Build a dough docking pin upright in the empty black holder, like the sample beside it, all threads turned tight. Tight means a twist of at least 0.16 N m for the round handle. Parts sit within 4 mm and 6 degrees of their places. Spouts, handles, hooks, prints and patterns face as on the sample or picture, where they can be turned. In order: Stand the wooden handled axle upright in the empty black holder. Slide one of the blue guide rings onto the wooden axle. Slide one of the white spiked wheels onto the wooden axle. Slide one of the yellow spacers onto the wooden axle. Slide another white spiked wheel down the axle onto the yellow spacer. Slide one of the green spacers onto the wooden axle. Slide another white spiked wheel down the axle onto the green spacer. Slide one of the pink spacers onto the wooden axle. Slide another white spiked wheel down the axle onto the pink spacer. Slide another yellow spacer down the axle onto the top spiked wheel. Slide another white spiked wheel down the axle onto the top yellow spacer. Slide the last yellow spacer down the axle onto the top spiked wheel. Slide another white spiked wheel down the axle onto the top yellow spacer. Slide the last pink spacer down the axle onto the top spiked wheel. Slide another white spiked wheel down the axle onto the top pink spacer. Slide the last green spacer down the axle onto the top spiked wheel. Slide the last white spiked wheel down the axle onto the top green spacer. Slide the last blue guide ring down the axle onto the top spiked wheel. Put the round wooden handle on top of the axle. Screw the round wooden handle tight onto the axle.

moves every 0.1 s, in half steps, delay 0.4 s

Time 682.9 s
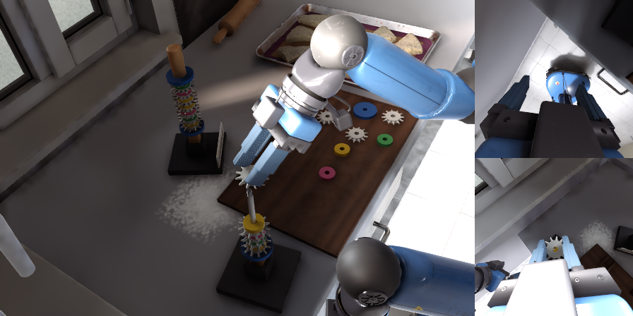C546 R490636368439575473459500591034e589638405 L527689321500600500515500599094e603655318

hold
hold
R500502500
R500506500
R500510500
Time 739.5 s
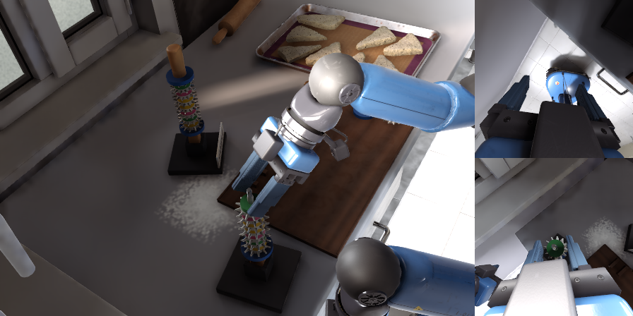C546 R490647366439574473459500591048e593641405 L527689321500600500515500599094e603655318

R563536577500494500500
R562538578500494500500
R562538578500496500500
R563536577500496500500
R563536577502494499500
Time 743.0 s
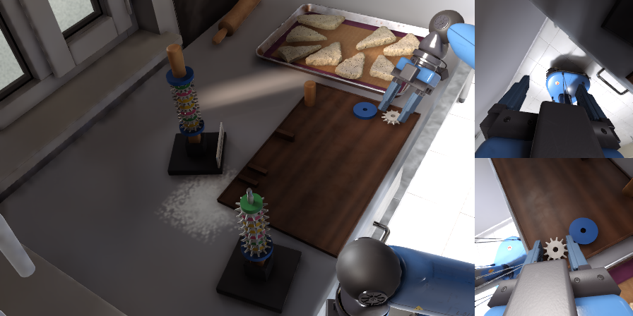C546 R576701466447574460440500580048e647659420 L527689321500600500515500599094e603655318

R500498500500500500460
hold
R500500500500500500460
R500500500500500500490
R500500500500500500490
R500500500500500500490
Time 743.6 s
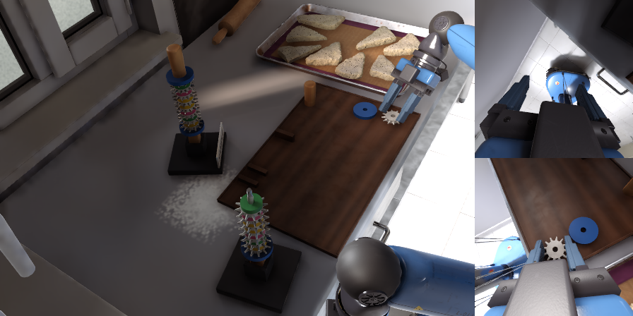C546 R575701466447574460440500580035e647659420 L527689321500600500515500599094e603655318

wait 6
R500502500
hold
hold
R499476498
R492448490
R474438469500502500500
R453438444500504500500
R441444430498504501500
R436450426498504501500
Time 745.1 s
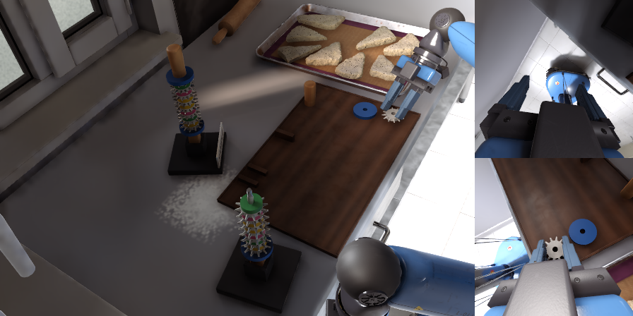C546 R575697465447575460440500580034e647659420 L527689322500600500515500599094e603655318

R434452427499506503500
R435452428499506503500
R437452427498506501500
R436452426498506501500
R436452426
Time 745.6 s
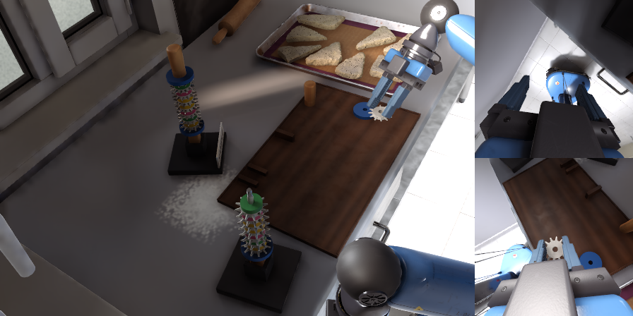C546 R561682448445575462443500582034e650659419 L527689321500600500515500599094e603655318

R434452427500504500500
R434454427500506500500
R434452427498506501500
R434452427498504501500
R436452426500504500500
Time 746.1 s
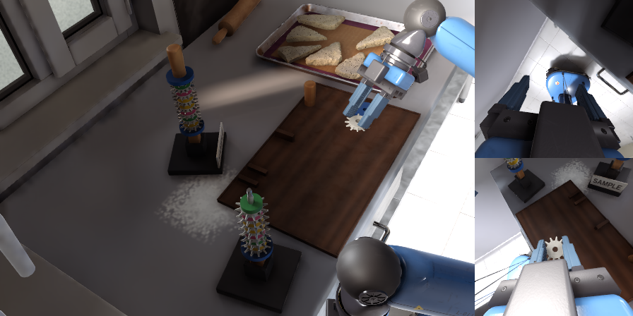C546 R543668428443575465448500585034e646659423 L527689322500600500515500599094e603655318

R436452426500506500500
R436452426500506500500
R437452427501504502500
R437452427499504503500
R437452427498506501500
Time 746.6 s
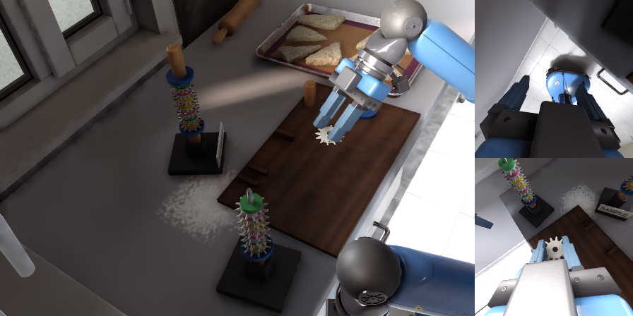C546 R525655407442575468452500588034e627657424 L527689322500600500515500599094e603655318

R439452427500506500500
R438456425500504500500
R435462424500504500500
R438480429
R446496436
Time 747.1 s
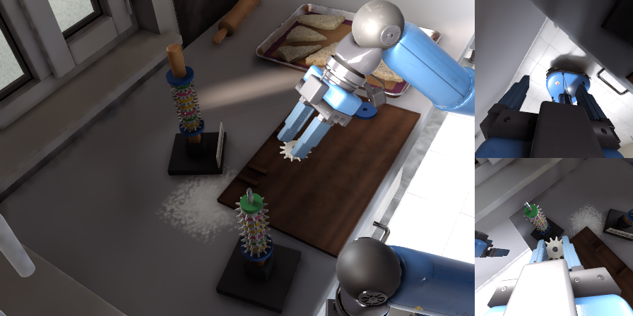C546 R507642387440574471457500590034e606650416 L527689321500600500515500599094e603655318

R461506455
R479508475
R493506492
R498500501
hold
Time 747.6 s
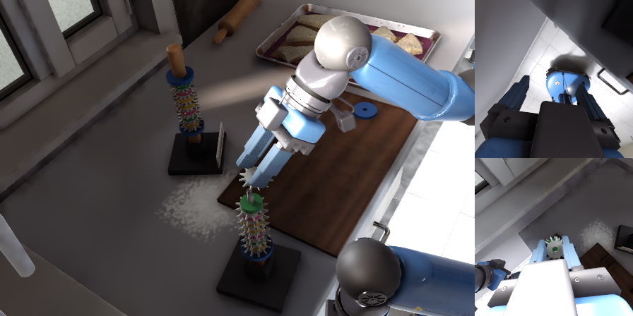C546 R491636367439575473459500591034e590638405 L527689321500600500515500599094e603655318

hold
R500502500
R500506500
R502508499
R503510501
R501510502
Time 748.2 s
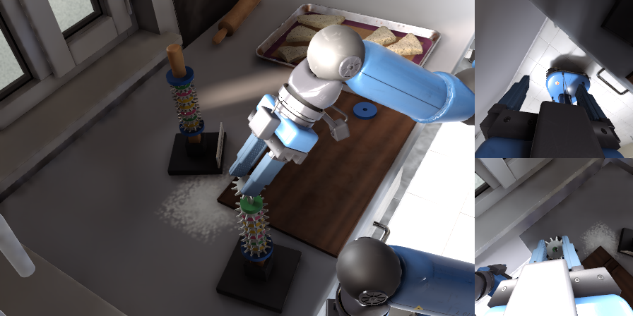C546 R489637365439575473459500591034e588636403 L527689322500600500515500599094e603655318

R500510500
R500510500
R500512500
R500512500
R500510500
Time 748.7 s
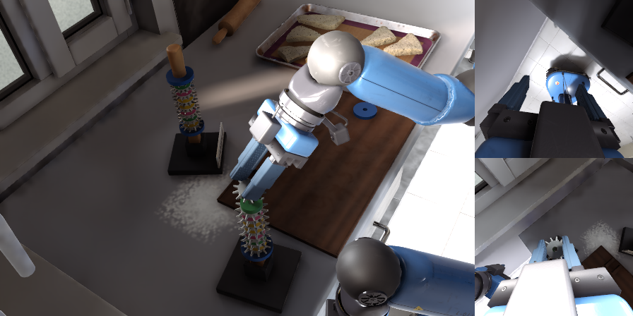C546 R489640365439575473459500591034e589637404 L527689321500600500515500599094e603655318

R502508499
hold
R501502502
hold
R500498500
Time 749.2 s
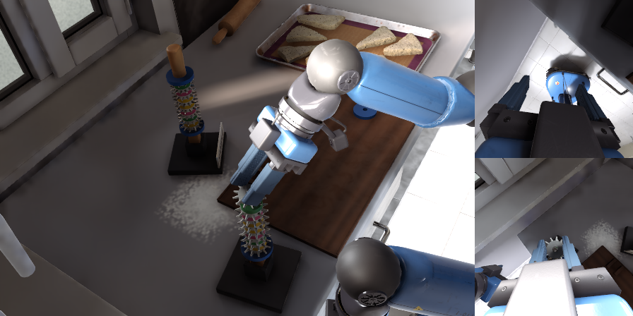C546 R489643365439575473459500591034e590638404 L527689321500600500515500599094e603655318

hold
hold
hold
hold
hold
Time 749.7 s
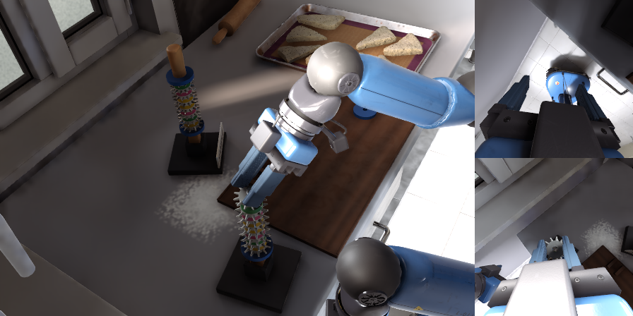C546 R489644365439575473459500591034e591638404 L527689321500600500515500599094e603655318

R502504499
R502510499
R500510500
R500508500500500500514
hold
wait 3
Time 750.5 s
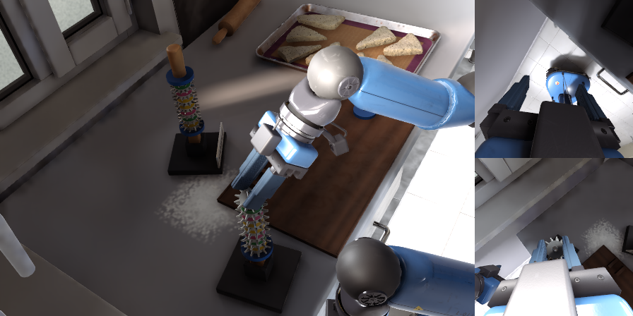C546 R489645365439575473459500591034e591639404 L527689321500600500515500599094e603655318

hold
R518484508
R537470518500500500522
R557482537
R570502557
R569522574
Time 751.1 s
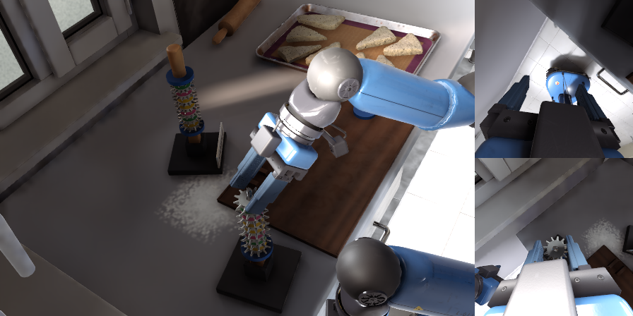C546 R489646365439575473459500591048e591639404 L527689321500600500515500599094e603655318

R559532582
R551538584500500500500
R549542585
R549540585
R548538583
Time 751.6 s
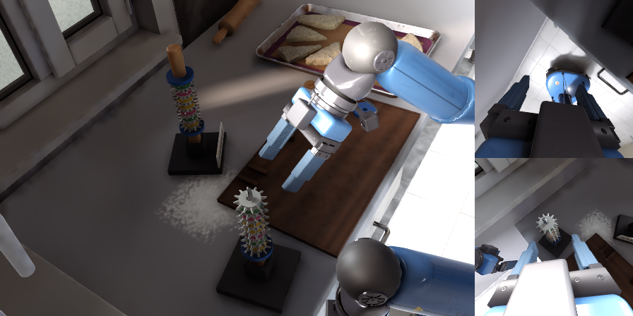C546 R504644377439574473459500591070e602647411 L527689321500600500515500599094e603655318

R548540583
R549540585
R549538585
R548538586
R547540584
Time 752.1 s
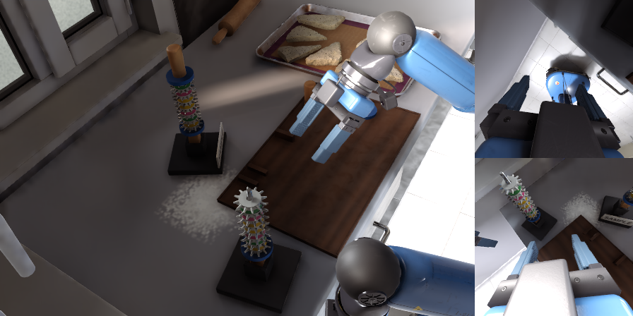C546 R518655401439574473459500591070e620656421 L527689321500600500515500599094e603655318

R548540583
R548538583
R548538583
R549540585
R549540585
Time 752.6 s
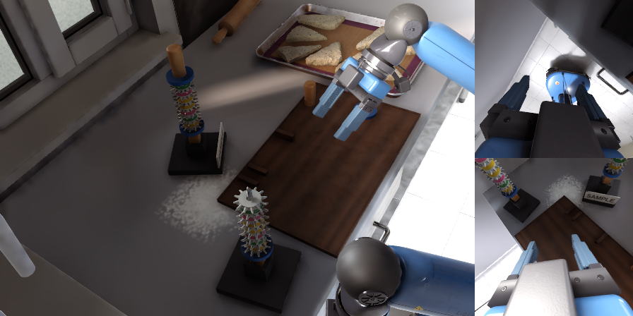C546 R531666425439574473459500591070e637659425 L527689322500600500515500599094e603655318

R548540586
R548540583
R548540583
R546544582
R538550568
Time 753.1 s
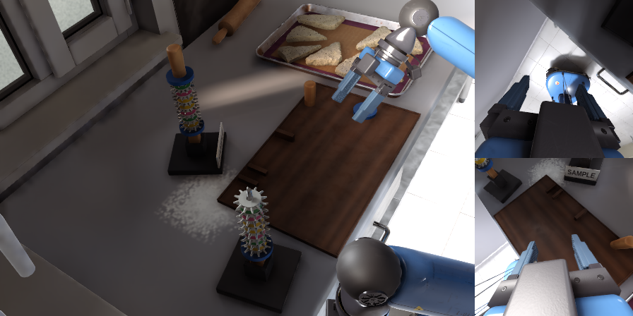C546 R545677448439574473459500591070e645659423 L527689321500600500515500599094e603655318

R528554551
R516544528
R506530510
R503516501
hold
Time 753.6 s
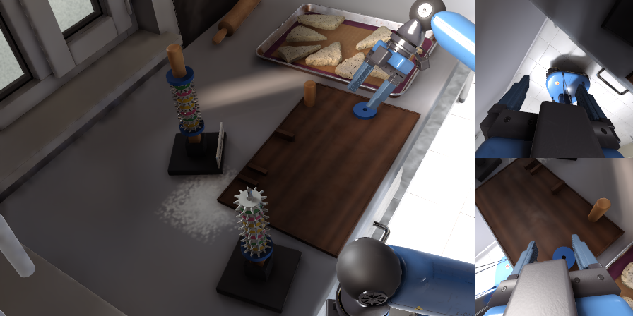C546 R558689470439574472459500591070e643659425 L527689321500600500515500599094e603655318

hold
hold
R500512500
R500522500
R500522500
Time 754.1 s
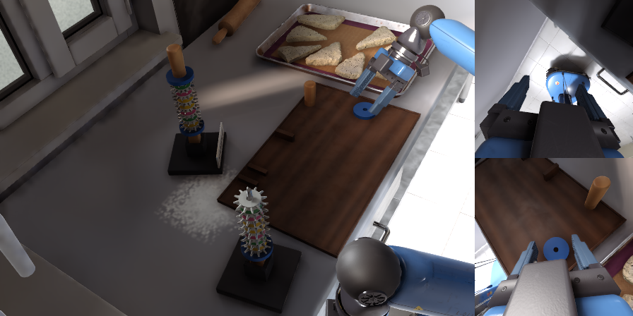C546 R560696474439574473459500591070e643659426 L527689321500600500515500599094e603655318

R500516500
R500508500
hold
hold
R500500500500500500460
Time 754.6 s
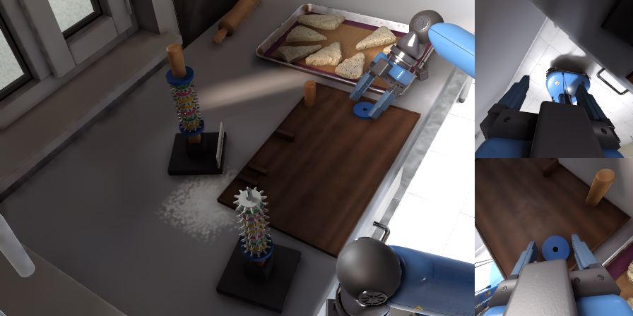C546 R560700474439574473459500591070e643659426 L527689322500600500515500599094e603655318

R500500500500500500460
R500498500500500500460
R500498500500500500460
R500500500500500500490
R500500500500500500490
R500500500500500500490
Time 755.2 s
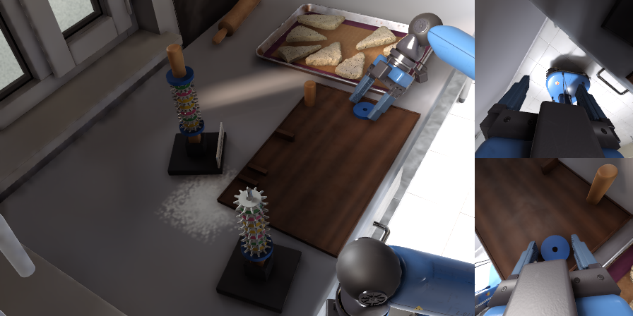C546 R560701474439574473459500591061e643659426 L527689321500600500515500599094e603655318

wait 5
R501472497
R495446491
R477438467
R461438442
R452444426
R449450421
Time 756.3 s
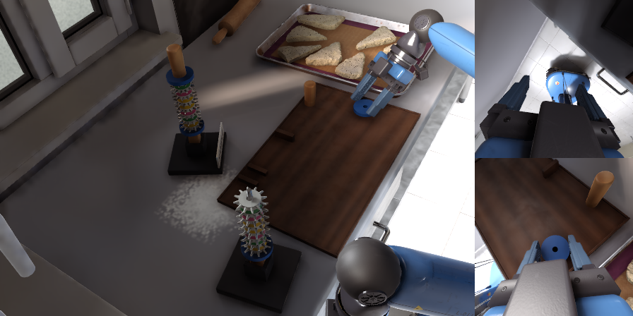C546 R559697474439574473460500592056e643659426 L527689322500600500515500599094e603655318

R448452419
R446452420
R446452420
R446450420
R447452422
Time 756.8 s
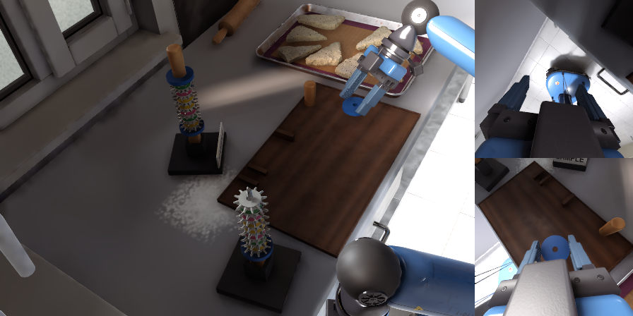C546 R548682456439575473460500592056e644659424 L527689321500600500515500599094e603655318

R447452422
R448452419
R448452419
R448452419
R446452420
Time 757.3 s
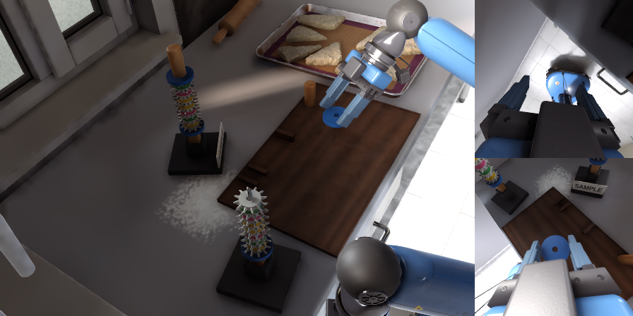C546 R533669434439575473460500592056e638659426 L527689322500600500515500599094e603655318

R447452422
R449452421
R448452419
R449452421
R449452421
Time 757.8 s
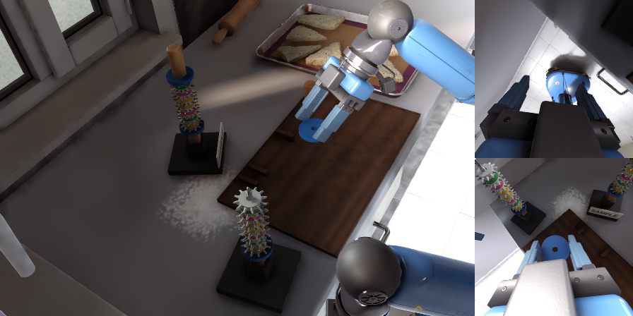C546 R518655411439575473460500592056e623656424 L527689322500600500515500599094e603655318

R448452419
R446456420
R445464418
R450482422
R457498430
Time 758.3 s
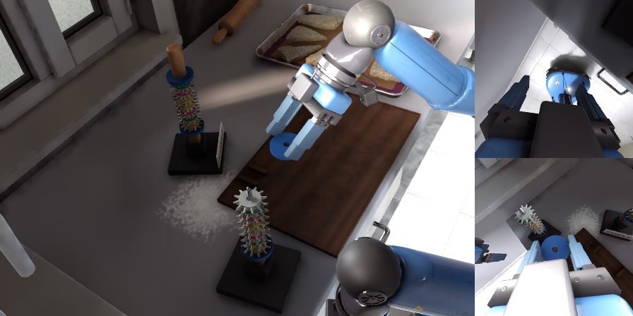C546 R504642388439575473460500591056e603649416 L527689321500600500515500599094e603655318

R471506452
R483506473
R492504490
hold
hold
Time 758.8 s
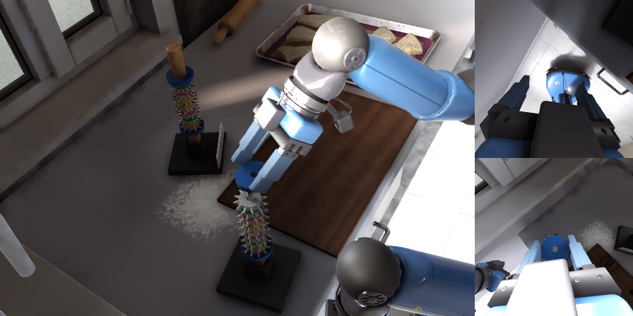C546 R490637367439575473460500591056e590638405 L527689321500600500515500599094e603655318

hold
hold
hold
R500502500
R500506500
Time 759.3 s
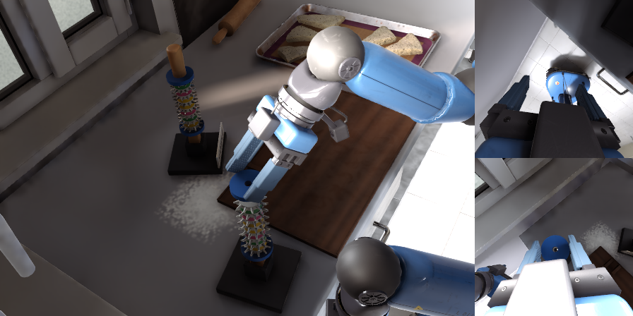C546 R489638365439574473459500591056e588636403 L527689321500600500515500599094e603655318

R502508499
R502508499
R500508500
R500508500
R500510500
R500510500
R500508500
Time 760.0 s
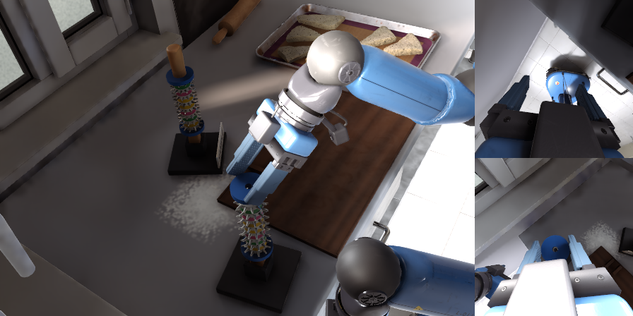C546 R489639365439574473459500591056e589637403 L527689321500600500515500599094e603655318

R500508500
R503508501
R503508501
R500506500
hold
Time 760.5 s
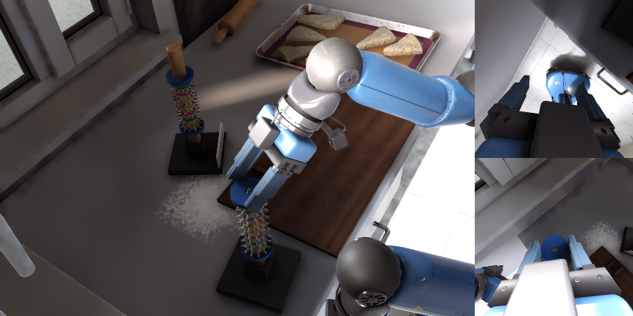C546 R488642365439574473459500591056e590638404 L527689321500600500515500599094e603655318

R500500500
hold
hold
hold
R500500500500500500514
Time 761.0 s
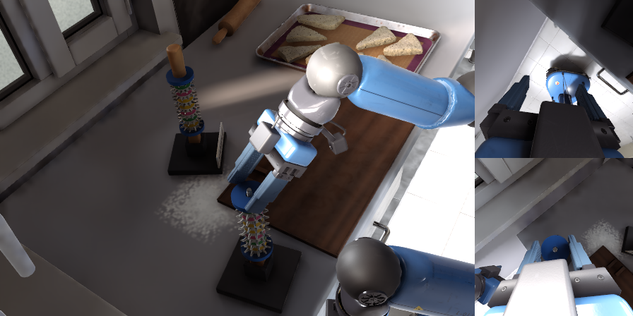C546 R488644365439574473459500591056e591638404 L527689321500600500515500599094e603655318

hold
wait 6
R518484508
R537472518500500500480
R554482543501502497500
R562504566501506493500
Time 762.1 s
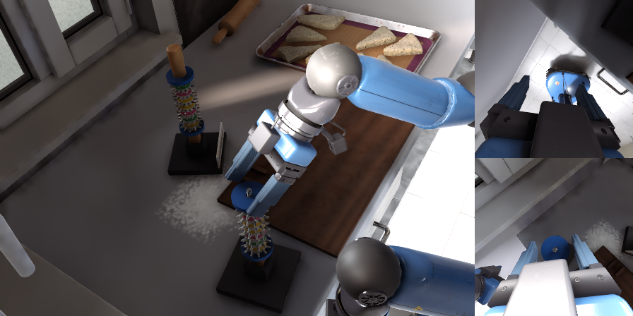C546 R488644365439574473459500591070e591638404 L527689321500600500515500599094e603655318

R551522584500510488500
R534536595503512485500
R524542601505514484500
R521542600503514485500
R520540599503514485500
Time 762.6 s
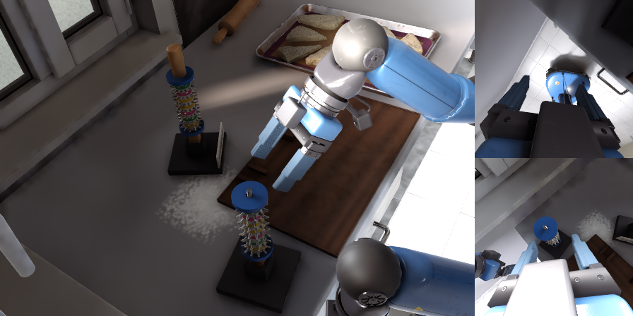C546 R501642376441576475462501593068e596643408 L527689321500600500515500599094e603655318

R523540599503514485500
R523540599502514483500
R523538599504512482500
R522538598505512484500
R522540598503514485500
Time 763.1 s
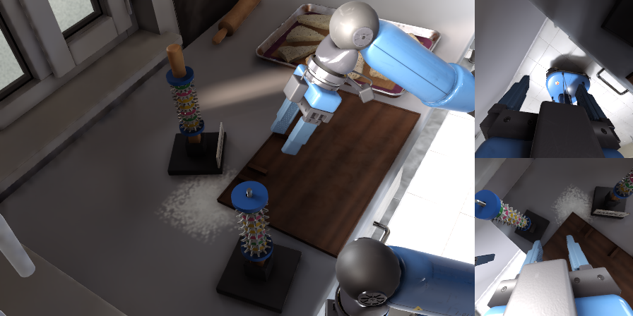C546 R507653404450585484475503597050e602648418 L527689321500600500515500599094e603655318

R522540598503514485500
R522538598503514485500
R522536598505514484500
R525538598505514484500
R525538598503514485500
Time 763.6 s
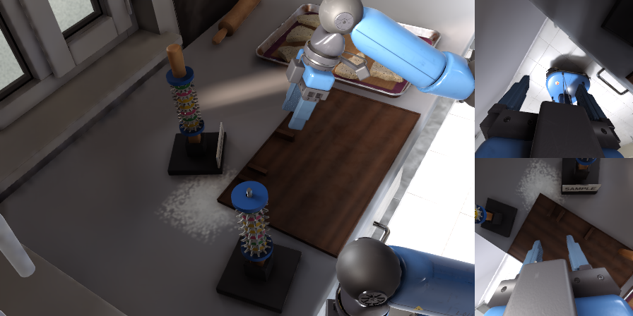C546 R513664432462592492488504599050e604649427 L527689321500600500515500599094e603655318

R525538598503514485500
R527536597505512484500
R527536595504510482500
R529534589500506479500
R527530581499502478500
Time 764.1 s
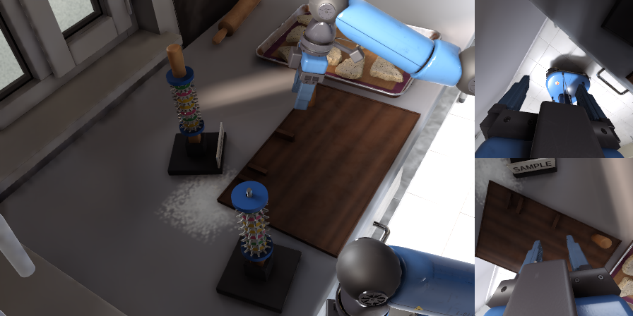C546 R520675459476597498502502600050e604648436 L527689321500600500515500599094e603655318

R523522563501500481500
R516514541500500488500
R511508524501500493500
R505502513500500496500
R503500505
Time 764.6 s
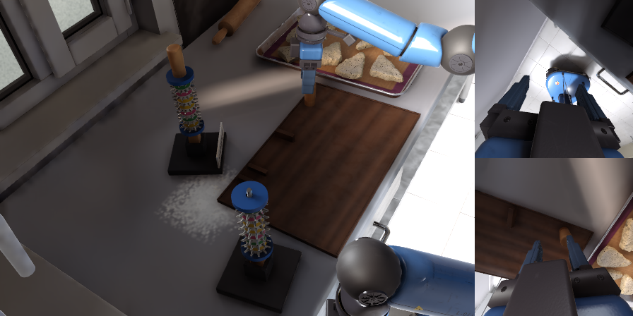C546 R527685484495600500508500600050e600643446 L527689322500600500515500599094e603655318

hold
hold
R500500500
hold
hold
